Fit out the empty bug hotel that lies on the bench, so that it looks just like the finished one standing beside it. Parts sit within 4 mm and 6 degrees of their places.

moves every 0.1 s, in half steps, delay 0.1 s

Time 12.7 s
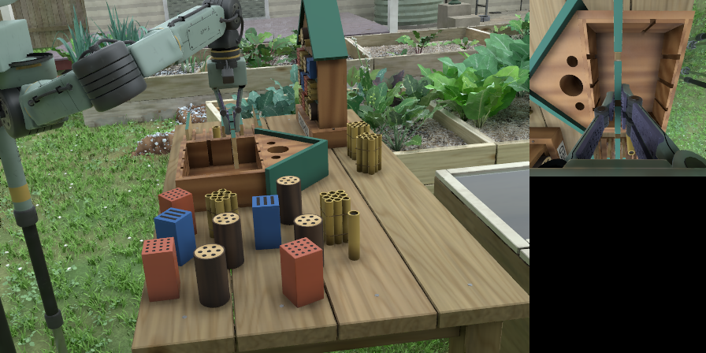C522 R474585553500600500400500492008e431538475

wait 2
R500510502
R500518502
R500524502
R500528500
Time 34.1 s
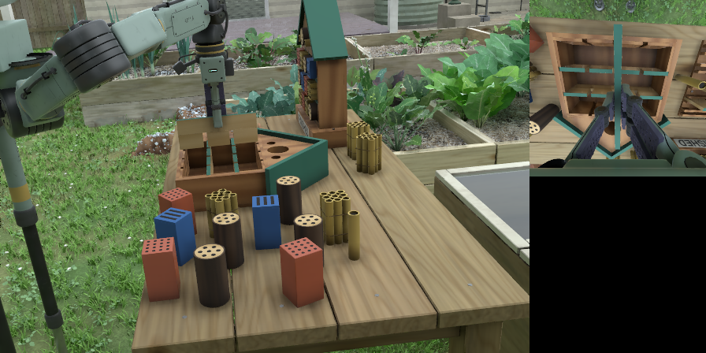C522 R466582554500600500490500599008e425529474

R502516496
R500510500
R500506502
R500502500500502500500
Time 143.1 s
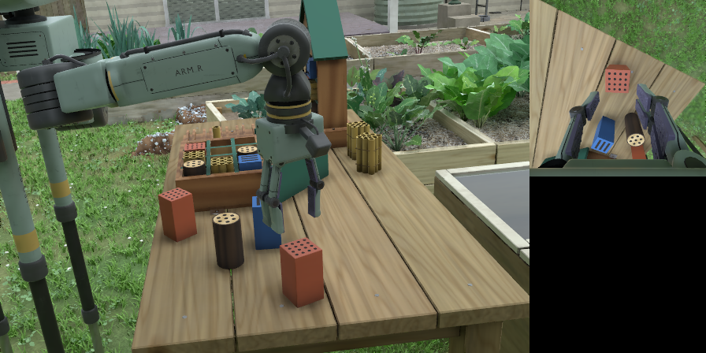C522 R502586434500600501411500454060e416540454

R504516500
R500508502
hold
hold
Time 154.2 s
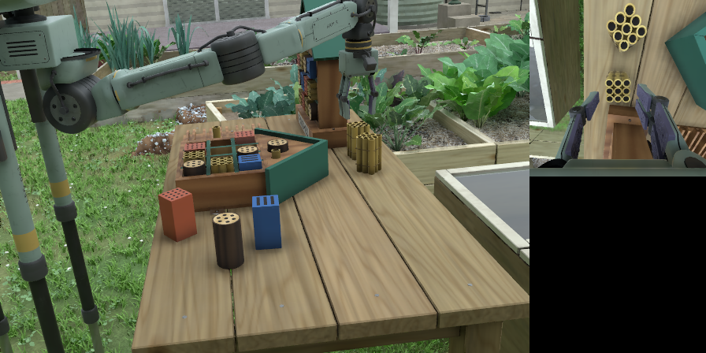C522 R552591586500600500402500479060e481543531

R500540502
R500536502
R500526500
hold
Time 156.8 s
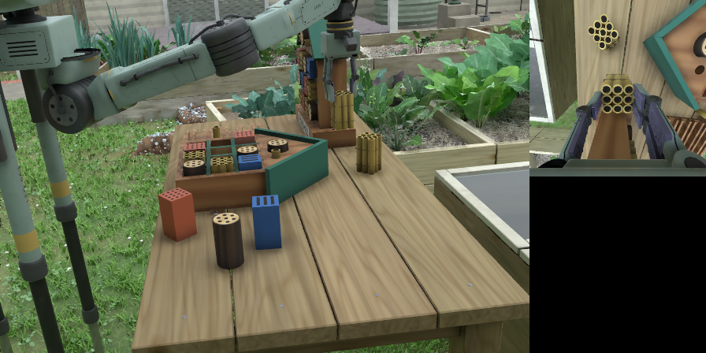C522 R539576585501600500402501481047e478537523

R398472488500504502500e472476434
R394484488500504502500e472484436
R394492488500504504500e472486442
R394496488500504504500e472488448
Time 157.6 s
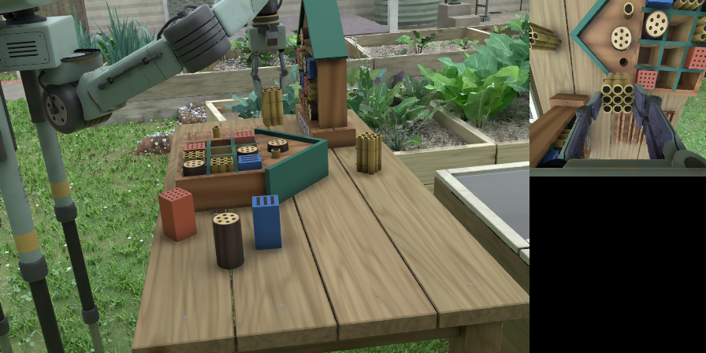C522 R495571580501600500401501487047e466528497

R394502488500504504500e472490464
R394502488500504504500e472490470
R396502490500504502500e474490472
R396506490500504502500e476490474
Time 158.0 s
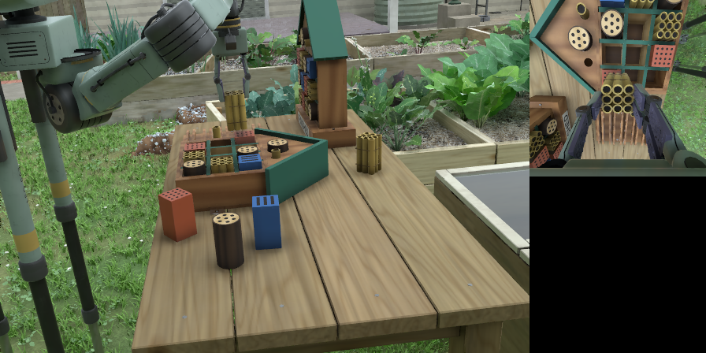C522 R472571577501600500401501490047e459526490

R398510488e482496480
R410514490500502502500e500518488
R436518494500504502500e514528496
R462522498
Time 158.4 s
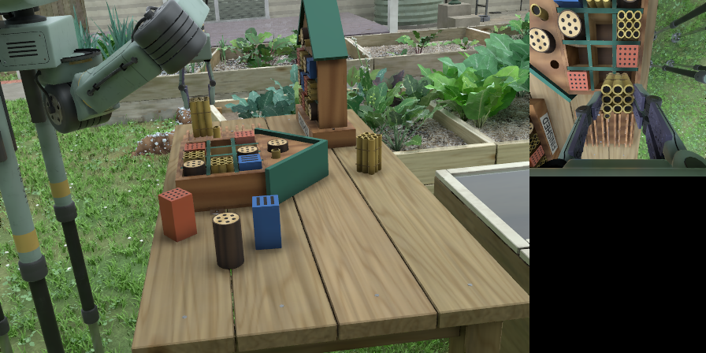C522 R451574574501600500400501492047e457527485

R486520500
R496514500
R500506500
R500502500
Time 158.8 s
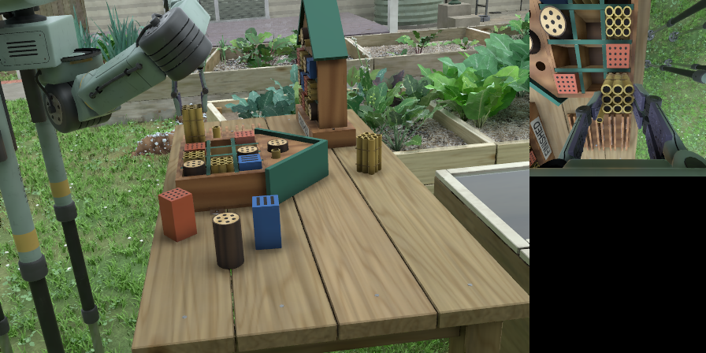C522 R449577574500600499400500493047e458528485

hold
hold
R500508502
R500518504500498500500
R498524502
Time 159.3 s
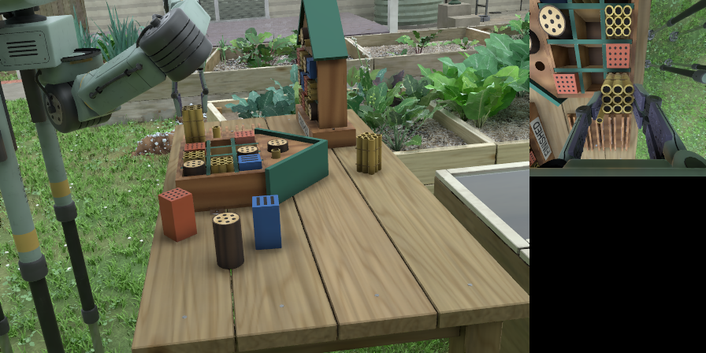C522 R449578574500600500400500493047e458529485

R498528500
R500540500
R502552500e506518498
R500558500e506518498
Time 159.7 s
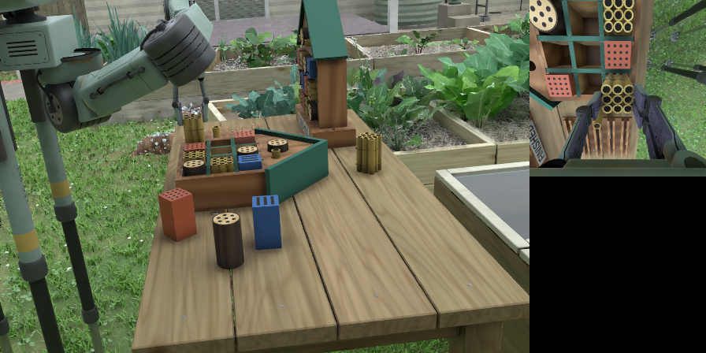C522 R449585575500600499400500492047e459532485

R498552500e506518494
R498538500502500500500e504516498
R500522500e502510500
R500510500e500502498
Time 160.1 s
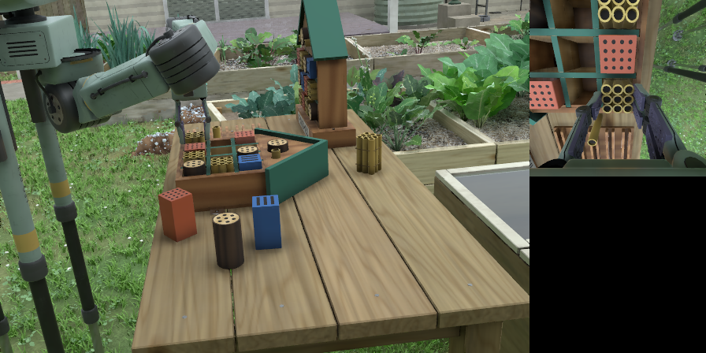C522 R449596575500600500400500492047e461535485

hold
hold
hold
R500500500500500500512
hold
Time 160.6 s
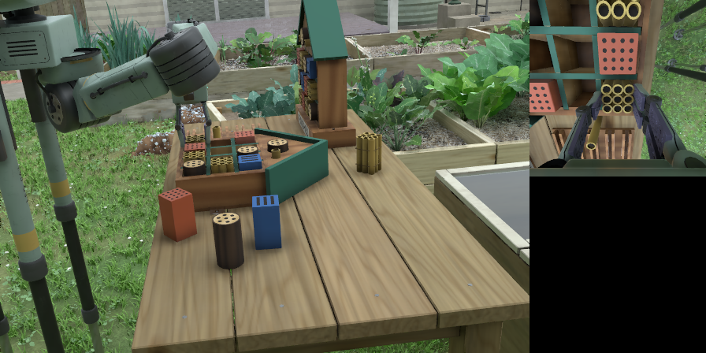C522 R449597575500600500400500492047e461536485

hold
hold
hold
hold
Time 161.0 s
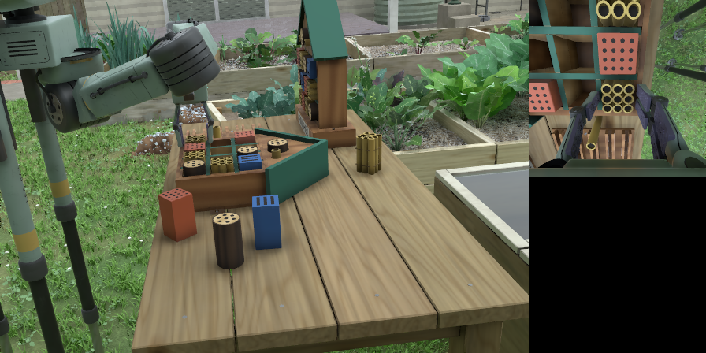C522 R449597575500600500400500492060e461536485

R500490500
R500476500
R502462488500504500500
R504452470500510500500
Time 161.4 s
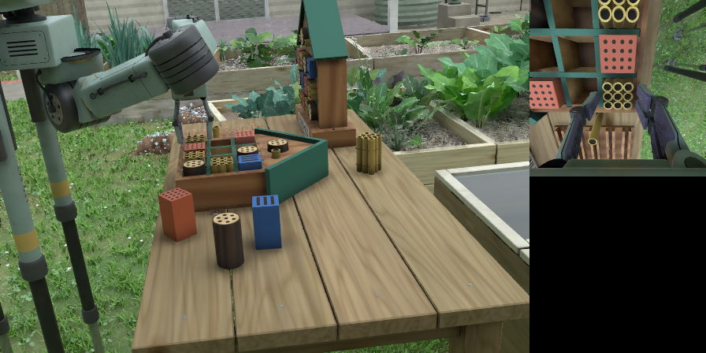C522 R449594574500600500400500492060e460535485

R508454442500520500500
R510466414500528500500e416512418
R512482396498534500500e398524408
R512494388498538502500e388536412
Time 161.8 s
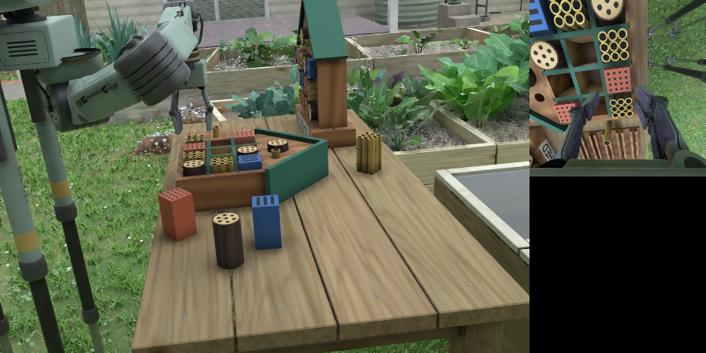C522 R451585557501600501401500512060e443537468

R510500388498538502500e378534421
R506500390498536500500e362510439
R500500386498538500500e348502451
R494500386498538500500e340490469
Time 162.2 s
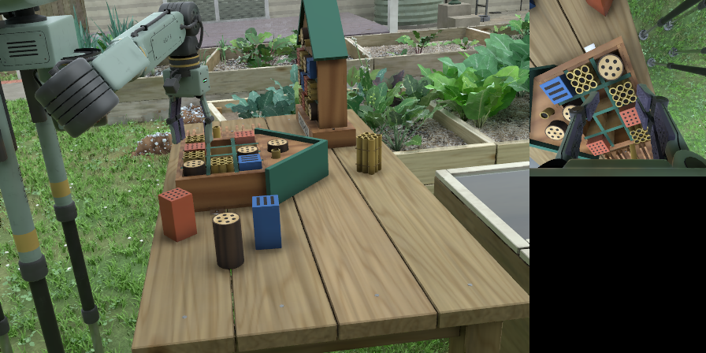C522 R453585536500600501407500536060e422542456

R488502390498538500500e348494485
R484502390498538500500e352490501
R482502392498536500500e368500509
R480504392498536500500e378494521
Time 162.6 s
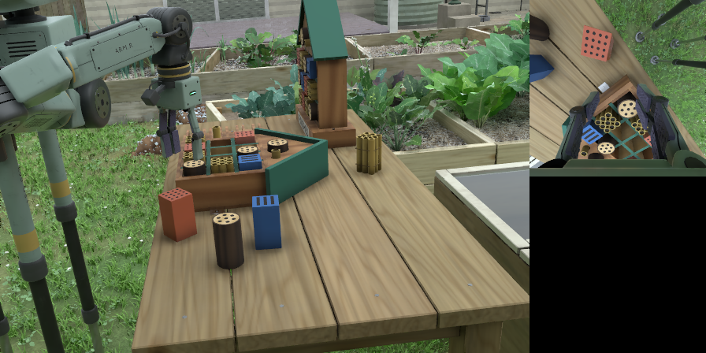C522 R450585512500600501420500560060e389541451

R482508406500532500500e398486526
R488510432498522500500e438490520
R494514458498514500500
R498518482
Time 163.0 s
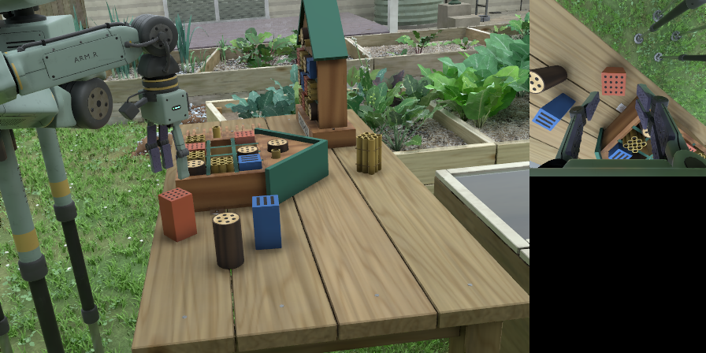C522 R447587493500600501435499576060e366541455

R500514496
R500510502
hold
hold
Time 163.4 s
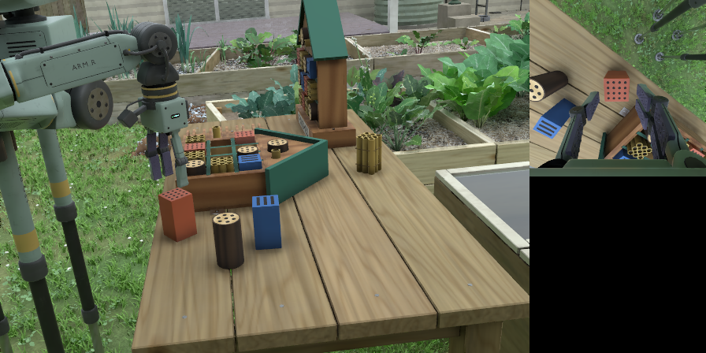C522 R447589493500600500435500576060e366542455

hold
R502514500
R504528498
R504536500
R502532500e500510498
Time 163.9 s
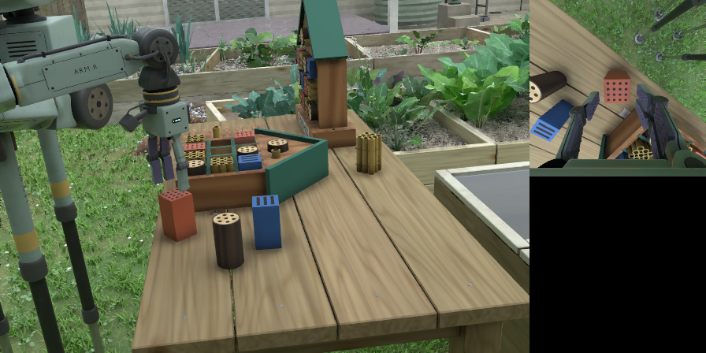C522 R447592493500600500435500576060e366544455

R500520500
hold
hold
hold
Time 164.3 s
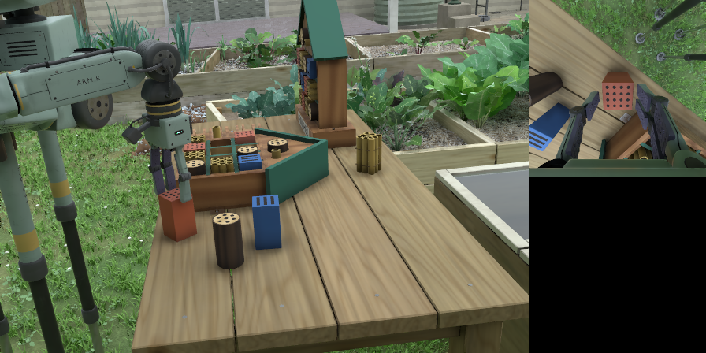C522 R447597493500600500435500576060e366545454

R500500500500500500460
R500500500500500500460
R500500500500500500460
R500500500500500500460
R500500500500500500490
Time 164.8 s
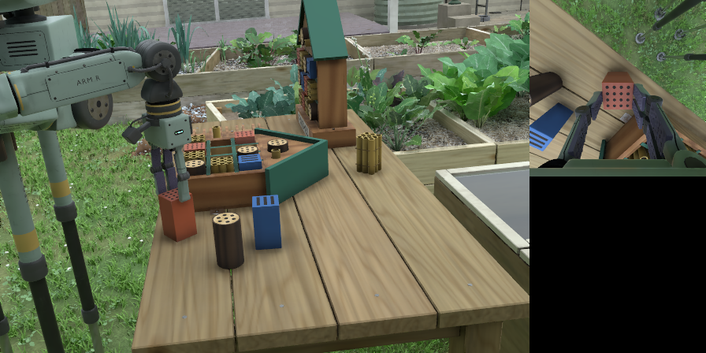C522 R447597493500600500435500576048e366545454

R500500500500500500490
R500500500500500500490
hold
hold
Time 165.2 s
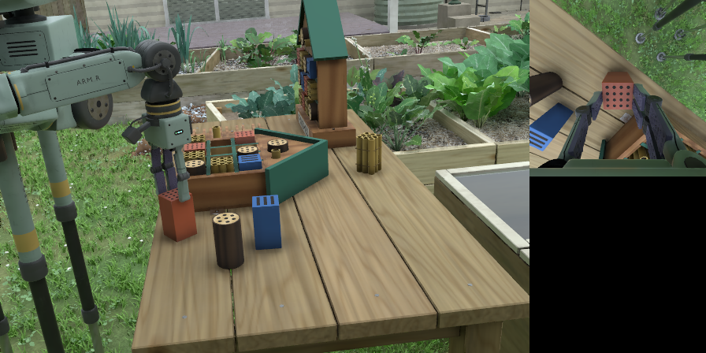C522 R447597493500600500435500576048e366545454

hold
R500492500
R500480500
R502456504500502500500
R504430508500504500500e510462506
